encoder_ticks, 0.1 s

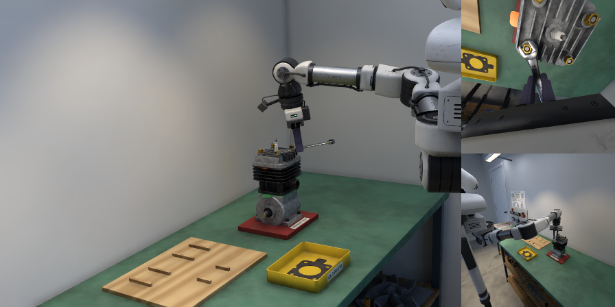R joints 70 107 -87 81 -78 102 -17, 728 -284 256, -9 -10 -99, 50 -87 4, 13. Torso joints 662. Base. Camera -61 1241 680, 54 -80 -25, -84 -55 -6
2839,3270,1060,2974,1162,3211,1854,13,662,0,0,2048

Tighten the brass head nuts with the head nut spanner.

2840,3274,1057,2984,1186,3215,1970,0,662,0,0,2048
